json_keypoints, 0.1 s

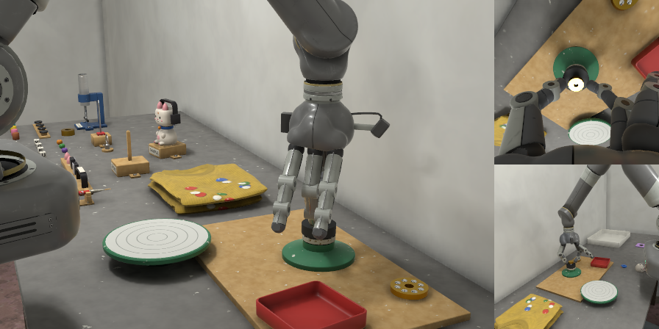R 563 -64 98, -1 0 -100, -84 -54 0, 37, tips 0 -31 176, 30 122 159, 0 29 178, -30 124 157. Camera -114 -771 453, 58 77 -28, 80 -60 -1
{"arm": {"points": [564.0, -64.3, 217.8, 587.2, -48.8, 97.7, 539.5, -79.6, 98.0], "thumb": [0.0, -31.2, 176.2], "index": [30.3, 122.5, 159.0], "middle": [0.0, 28.9, 177.8], "ring": [-30.3, 124.4, 156.8]}}

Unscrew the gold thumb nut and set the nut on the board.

{"arm": {"points": [563.2, -63.8, 217.5, 590.9, -60.8, 97.3, 534.2, -66.0, 97.6], "thumb": [0.0, -31.3, 176.1], "index": [30.3, 124.9, 156.6], "middle": [0.0, 29.0, 177.8], "ring": [-30.3, 124.5, 156.7]}}
